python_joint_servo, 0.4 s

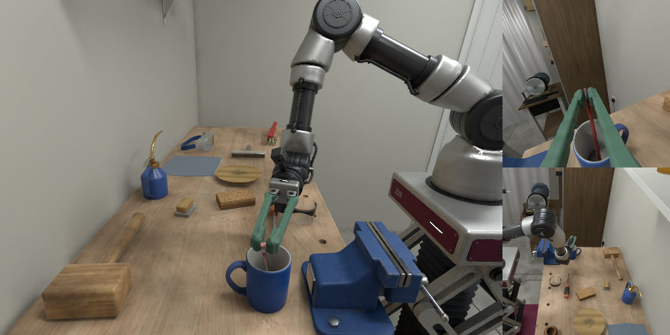R joints 18 57 24 119 100 64 2, 538 259 155, 28 96 -10, 96 -28 -1, 6. Torso joints 271. Camera 563 606 413, 0 -93 -37, -100 -1 2
arm.servo_j([0.322, 0.988, 0.427, 2.080, 1.742, 1.108, 0.043])
arm.gripper.move(0.006)
torso.move(0.271)

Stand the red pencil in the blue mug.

arm.servo_j([0.321, 0.988, 0.428, 2.081, 1.744, 1.107, 0.043])
arm.gripper.move(0.032)
